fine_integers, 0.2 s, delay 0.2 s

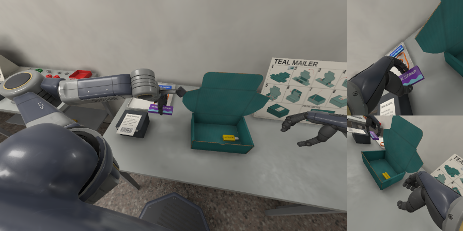R 494 -237 152, -15 23 -96, 61 78 9, 46, tips 15 16 124, 21 77 125, 4 77 125, -12 77 122, -28 80 109. L 431 260 120, 1 0 -100, -94 -34 -1, 40, tips 15 -18 125, 23 -72 126, 7 -73 126, -10 -43 56, -22 -42 51. Base. Head 27 49. Camera 102 35 524, 58 30 -76, 45 -89 0
49402,-23665,15192,-9298,-27576,-2542,4581,1481,1608,12427,2096,7675,12534,406,7702,12505,-1210,7737,12164,-2776,7997,10927,43102,26031,11986,-25635,18027,-104,3980,1493,-1780,12467,2342,-7241,12587,655,-7279,12552,-1018,-4257,5606,-2206,-4152,5082,0,0,0,4694,8588

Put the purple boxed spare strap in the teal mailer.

49415,-23647,15183,-9304,-27588,-2550,4628,1471,1612,12431,2097,7670,12536,409,7696,12509,-1210,7741,12160,-2773,7946,10924,39171,17454,12001,-25773,17964,-35,2493,1616,-3044,12274,2266,-6542,12474,612,-6555,12364,-1064,-4207,5663,-2173,-4151,5072,-15,-21,1,4672,8595
